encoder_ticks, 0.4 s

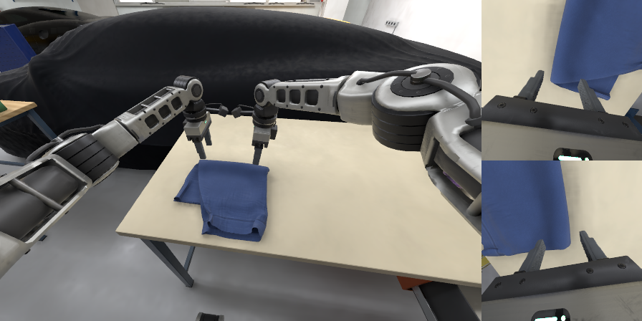R joints 97 -2 -121 45 122 -70 -47, 567 -3 288, 0 9 -100, 100 -4 0, 66. L joints 70 22 -57 59 65 -98 -63, 576 178 288, -1 -9 -100, -100 4 0, 66. Torso joints 398. Base. Head 6 43. Camera 122 8 667, 73 7 -68, 10 -100 0
3150,2021,673,2561,3431,1246,1508,66,2840,2296,1403,2715,2787,931,1332,66,398,0,0,2048,2113,2537

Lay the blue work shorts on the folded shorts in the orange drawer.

3161,2021,663,2565,3447,1246,1505,66,2846,2298,1399,2717,2794,928,1335,66,374,0,0,2048,2113,2537
